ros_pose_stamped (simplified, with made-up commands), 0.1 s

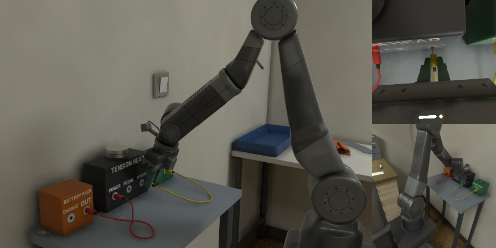R 568 -24 49, 39 -6 -92, -16 -99 0, 13. Camera 101 874 451, 36 -91 -21, -93 -37 2
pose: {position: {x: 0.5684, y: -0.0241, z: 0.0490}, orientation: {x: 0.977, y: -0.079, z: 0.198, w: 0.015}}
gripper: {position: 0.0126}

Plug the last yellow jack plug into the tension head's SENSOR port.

pose: {position: {x: 0.5836, y: -0.0260, z: 0.0490}, orientation: {x: 0.976, y: -0.078, z: 0.201, w: 0.014}}
gripper: {position: 0.0003}
